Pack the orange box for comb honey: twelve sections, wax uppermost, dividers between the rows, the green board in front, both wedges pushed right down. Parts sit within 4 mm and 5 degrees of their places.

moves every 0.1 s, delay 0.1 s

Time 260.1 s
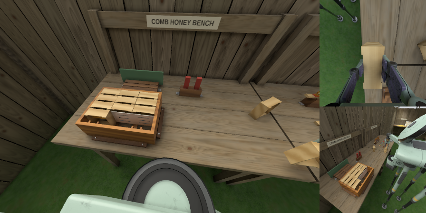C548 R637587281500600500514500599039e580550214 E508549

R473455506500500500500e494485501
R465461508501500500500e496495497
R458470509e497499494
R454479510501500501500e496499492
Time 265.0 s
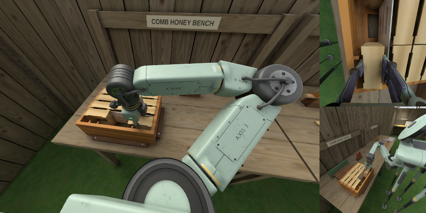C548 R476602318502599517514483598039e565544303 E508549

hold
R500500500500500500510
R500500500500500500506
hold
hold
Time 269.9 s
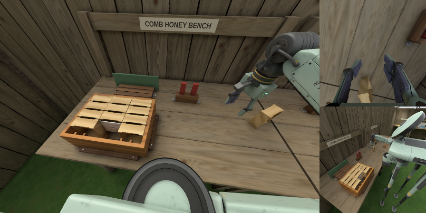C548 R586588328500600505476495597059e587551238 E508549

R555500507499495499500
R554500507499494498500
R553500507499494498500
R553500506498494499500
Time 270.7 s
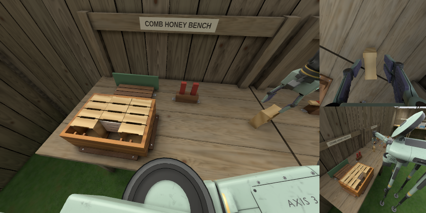C548 R632589332499600500461499592059e588552257 E508549

R513510504
R503508503500499499500
R499505502
R499502501
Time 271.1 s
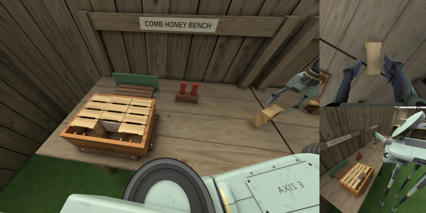C548 R638593333499600500459500591059e587554262 E508549

hold
hold
R499510501
R498521501
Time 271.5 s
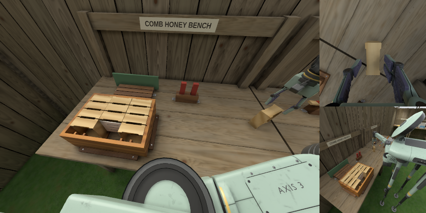C548 R638593333500600500458500591059e587554262 E508549

R499527501
R500524501501500499477
R500516500
R500508499500500500500
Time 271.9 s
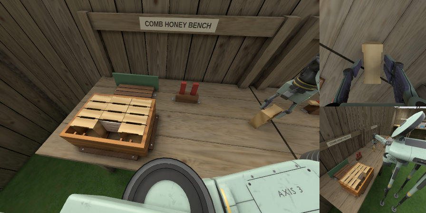C548 R638603334500600500458500591059e589559259 E508549

R500503500
hold
hold
R500488500
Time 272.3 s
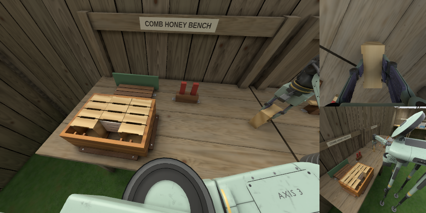C548 R638605333500600500458500591039e589560259 E508549

R499474500500500500496
R497459500
R494450499
R488447498500501500500
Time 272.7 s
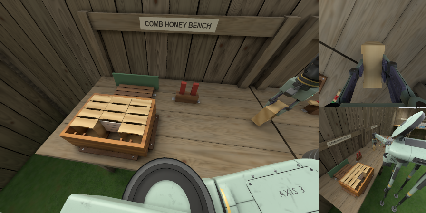C548 R637595333500600500458500591039e588555260 E508549

R482449498500502500500
R473455496500503500500
R464461495501503500500
R458470494501503500500
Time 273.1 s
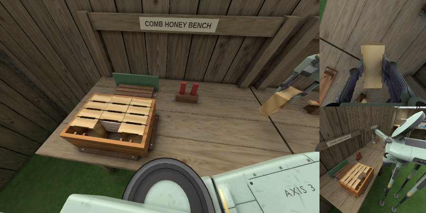C548 R629573332501600501461500592039e584544260 E508549

R451478493501504501500e499492477
R448487493501505501500e500497476
R447494493501505501500e501501478
R445498492501504501500e502505481
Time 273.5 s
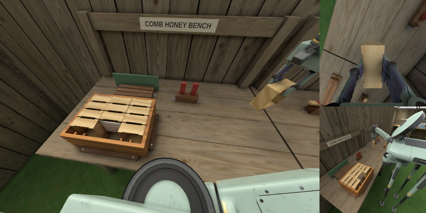C548 R610564330502600503466498594039e583540250 E508549

R445500492501504502500
R446501493501505502500
R445501493501505502500
R444501493501504501500e499499492
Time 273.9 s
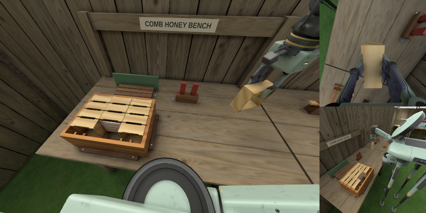C548 R586563327502600504473496596039e583540242 E508549

R446500493501504501500e499499496
R446501493501505501500e501501501
R445500493502505502500e501501505
R445500493502504502500e501501510
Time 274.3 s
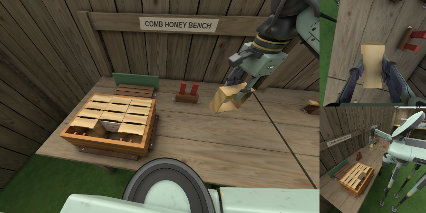C548 R562563323503600506479495598039e583539240 E508549

R444501493501504501500e500498514
R446501493501505501500e500497518
R445500493501505501500e499496523
R446500493501504502500e498498530
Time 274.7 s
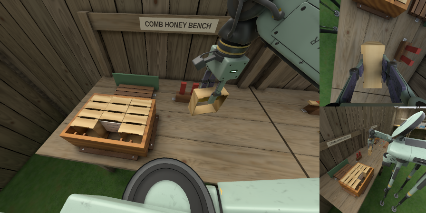C548 R542563320503600508485493599039e583538246 E508549

R444500493501504502500e496495532
R446500494502505501500e493492534
R445500493502505501500e488487536
R445501493501504501500e483481532
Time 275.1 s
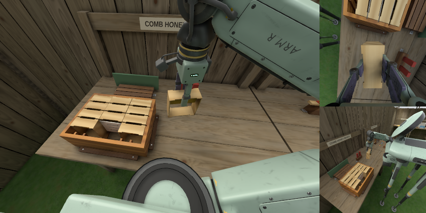C548 R515563317503599510493490599039e580535259 E508549

R445500493501504501500e480484539
R445500493501504502500e477492551
R445500493501504502500e473496558
R446500494502504502500e466497558
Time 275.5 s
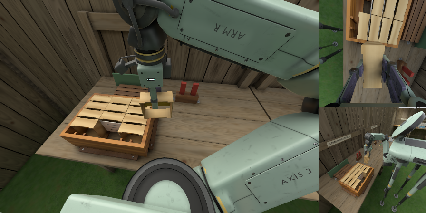C548 R492563314503599512499488599039e571528277 E508549

R444500493502505501500e458497558
R446500493501505501500e453498553
R446500493501504501500e448500550
R446501494502504502500e444503547
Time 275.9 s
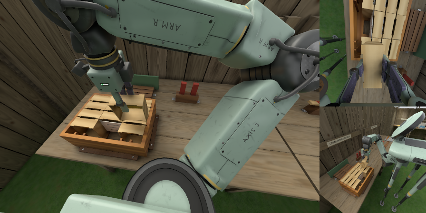C548 R469563311504599514506486599039e554526301 E508549

R449502494502504502500e444505539
R456504494501503501500e451504528
R464506495501503501500e458506522
R478508497e476507514
